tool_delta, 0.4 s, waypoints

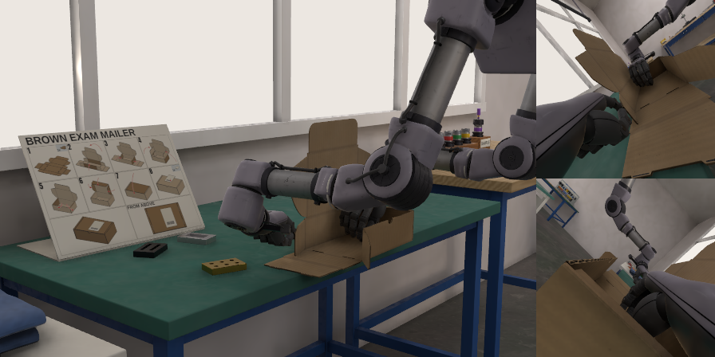R 218 398 1616, -38 88 -30, -49 -47 -73, 12, tips 15 35 123, 22 62 125, 5 62 126, -12 62 122, -32 64 109. L 24 400 1459, 15 90 41, -32 44 -84, 0, tips 32 -78 94, 26 -110 121, 5 -40 64, -11 -38 59, -27 -36 55. Base. Camera 1221, 0 16 99, 100 0 0

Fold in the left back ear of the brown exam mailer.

R502500503499500499510t499490502i500500500m500501499r500500500l501500500 L565478511493492480500t501500500i500499500m500500500r500500500l501500500 B500499500
